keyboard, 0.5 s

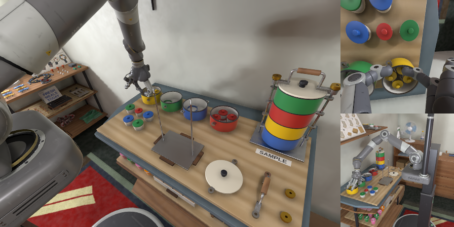R -205 472 805, -6 100 8, -75 -10 66, 21, tips 0 -23 158, 30 123 159, 0 21 160, -30 125 157. Base. Camera 582, -7 62 78, 99 11 0

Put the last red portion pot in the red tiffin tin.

> a19 f4 s56 k1 q35 l3
